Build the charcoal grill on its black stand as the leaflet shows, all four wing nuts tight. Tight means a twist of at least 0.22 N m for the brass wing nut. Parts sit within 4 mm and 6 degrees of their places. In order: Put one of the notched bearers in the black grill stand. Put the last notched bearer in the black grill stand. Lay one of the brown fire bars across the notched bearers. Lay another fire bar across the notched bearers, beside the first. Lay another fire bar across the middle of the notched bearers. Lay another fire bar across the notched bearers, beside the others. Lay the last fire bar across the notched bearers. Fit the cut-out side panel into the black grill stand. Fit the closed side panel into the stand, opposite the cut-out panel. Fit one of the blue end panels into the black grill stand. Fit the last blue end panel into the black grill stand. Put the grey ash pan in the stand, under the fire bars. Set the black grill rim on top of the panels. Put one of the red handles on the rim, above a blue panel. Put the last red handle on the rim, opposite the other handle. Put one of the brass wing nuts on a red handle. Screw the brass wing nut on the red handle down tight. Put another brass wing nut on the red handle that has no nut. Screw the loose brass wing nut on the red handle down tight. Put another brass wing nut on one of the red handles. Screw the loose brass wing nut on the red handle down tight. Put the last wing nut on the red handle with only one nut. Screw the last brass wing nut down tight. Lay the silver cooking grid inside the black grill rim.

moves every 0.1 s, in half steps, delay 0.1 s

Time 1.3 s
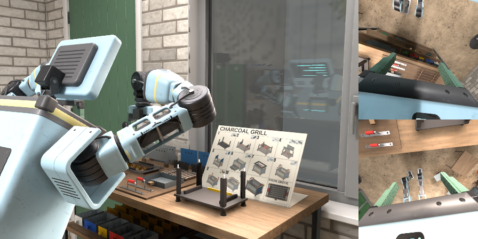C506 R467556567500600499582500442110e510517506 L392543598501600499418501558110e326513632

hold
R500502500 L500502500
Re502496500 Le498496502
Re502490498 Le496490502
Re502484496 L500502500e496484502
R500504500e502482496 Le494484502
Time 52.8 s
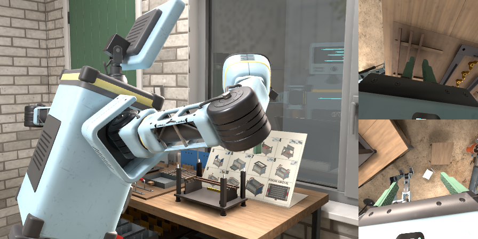C506 R539546485500600500546500411110e525516414 L399602689500600500568500573022e344538635

L519546481e508506508
L508540490e506506506
L502526498e504504504
Le502500502
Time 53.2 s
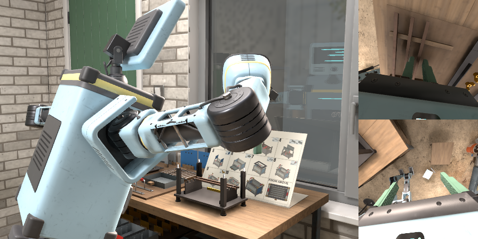C506 R539546485500600500546500411110e525516414 L403611685500600500568500573022e345538637

L500502500
hold
hold
L498500500500500502478
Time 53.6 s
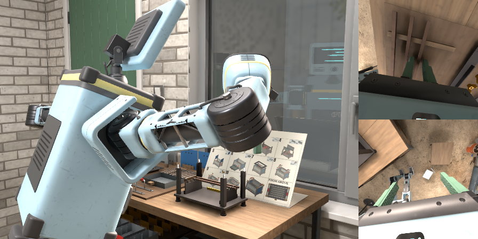C506 R539546485500600500546500411110e525516414 L403613685500600500568500573022e345538637

hold
hold
hold
L504486500
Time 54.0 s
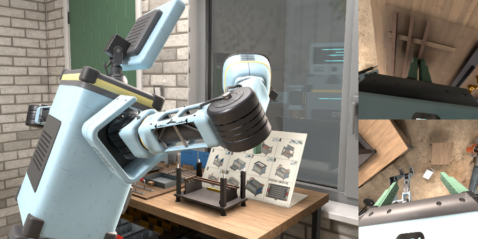C506 R539546485500600500546500411110e525516414 L403613685499600500568500573006e345538637

L508460496
L529446483e500502500
L558450465e513506515
L580458452
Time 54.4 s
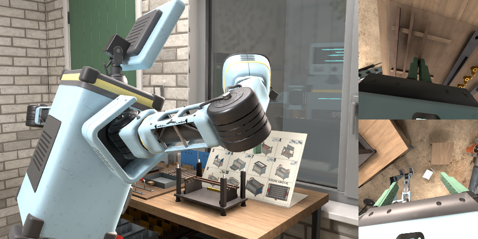C506 R539546485500600500546499411110e525516414 L407605683500600500568500573006e345538637

L589466448
L589470446
L589468446
L589468446e558498551
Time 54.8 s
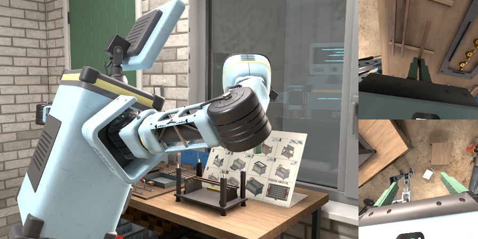C506 R539546485500600500546499411110e525516414 L426597671499600500568500573006e352537645

L589468446
L587468446
L585470444
L585470442
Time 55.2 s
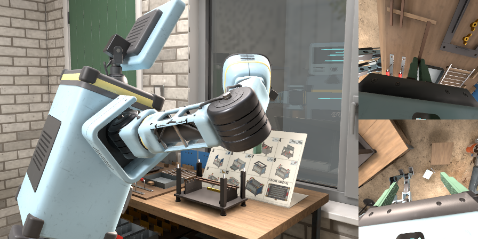C506 R539546485500600500546499411110e525516414 L445590660499600500568500573006e366535656

L585468440
L583468440
L581468438
L581470438500498500500e609476521
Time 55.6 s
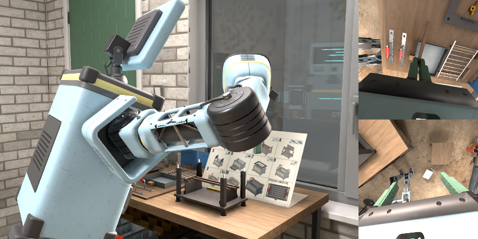C506 R539546485500600500546499411110e525516414 L464584646500600500568500573006e386531665

L583472436e607470515
L581476434500500498500e608472505
L579480432e610474495
L580484430e611474487
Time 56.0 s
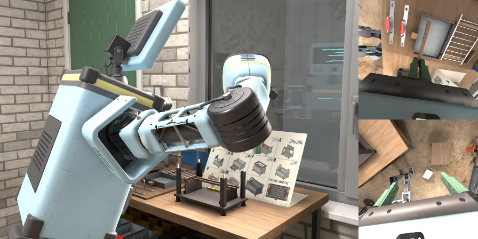C506 R540546485500600500546499411110e525516414 L481578632500600500568500574006e410525668

L580490428
L578496426500500500500
L576496426
L576496424500500498500
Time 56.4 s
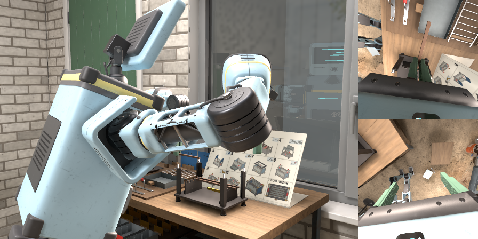C506 R539546485500600500546499411110e525516414 L499576616499600500568501574006e434521664

L576496424e595484451
L576496424
L578496424500500498500
L569514433
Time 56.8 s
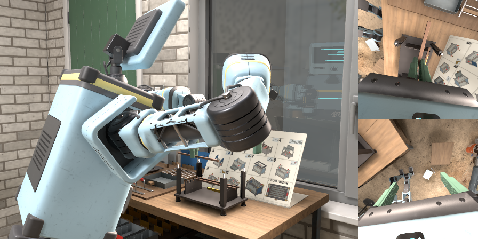C506 R539546485500600500546499411110e525516414 L515575599500600500568500574006e456518654

L555540449
L534560468
L513566487e519528487
L502562500
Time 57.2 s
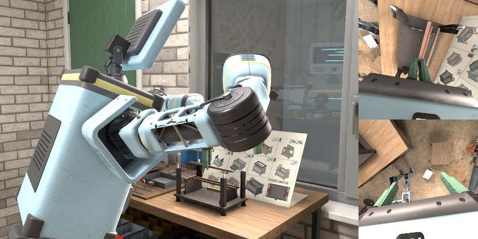C506 R540546485500600500546499411110e525516414 L525585589500600500568500574006e469523643

L498554502
L500538500
L500518500
hold
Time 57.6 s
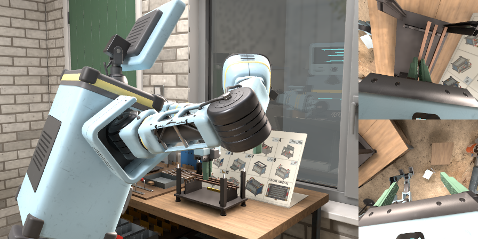C506 R539546485500600500546500411110e525516414 L525595589500600499567500574006e470528643

hold
hold
L498506500
L496512500
L498514500
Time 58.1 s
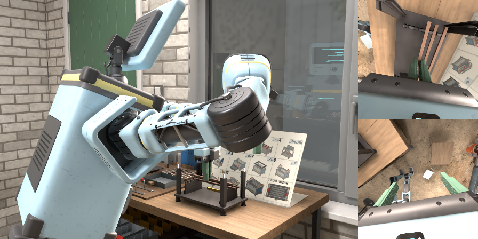C506 R539546485500600500546500411110e525516414 L525596589500600499567500574006e470529643

L500512500
L500516500
L500520500
L500514500
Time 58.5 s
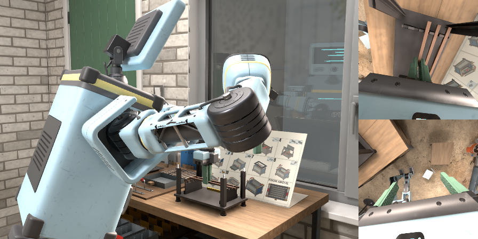C506 R539546485500600500546500411110e525516414 L525599589500600499567500574006e470530643

hold
hold
L500500500500500500510
L500500500500500500508
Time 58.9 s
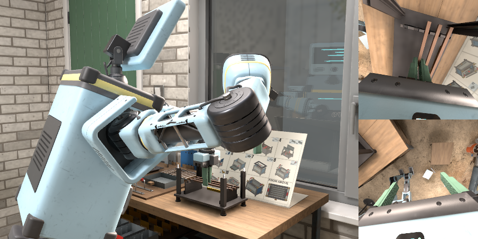C506 R539546485500600500546500411110e525516414 L525600589500600499567500574006e471531643

hold
hold
L500496500
L500472500
L500444500
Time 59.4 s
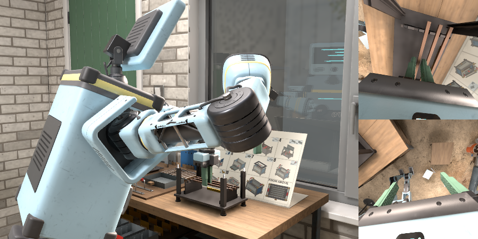C506 R539546485500600500546500411110e525516414 L525600589500600499567500574014e471531643

L500424500e494454502
L498416504500498500500
L485420521
L468436540
